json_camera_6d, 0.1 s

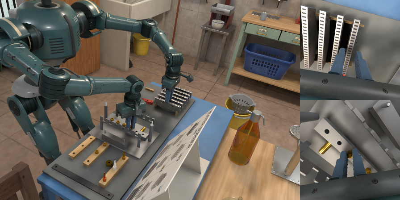R -84 112 1086, -10 83 56, -85 22 -48, 13. L 91 -8 1237, -10 83 56, -48 45 -75, 22. Base. Camera 759, 10 -83 -56
{"right": {"position": [-0.084, 0.112, 1.086], "rotation": [0.516, 0.520, -0.681, -0.851, 0.218, -0.478], "gripper": 0.013}, "left": {"position": [0.091, -0.008, 1.237], "rotation": [0.872, 0.339, -0.352, -0.479, 0.451, -0.753], "gripper": 0.022}, "base": [0.000, 0.000, 0.000]}

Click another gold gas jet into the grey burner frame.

{"right": {"position": [-0.085, 0.122, 1.092], "rotation": [0.516, 0.520, -0.681, -0.851, 0.217, -0.479], "gripper": 0.000}, "left": {"position": [0.092, -0.007, 1.237], "rotation": [0.872, 0.339, -0.352, -0.479, 0.453, -0.752], "gripper": 0.022}, "base": [0.000, 0.000, 0.000]}
